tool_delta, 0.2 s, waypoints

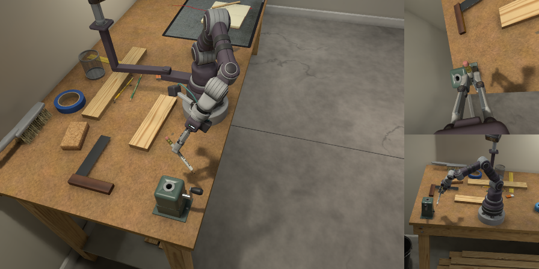R -74 562 434, -51 84 -17, 22 31 92, 8. Camera 1646, -2 77 64, 100 2 0

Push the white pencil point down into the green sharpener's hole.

R507466476512524468492
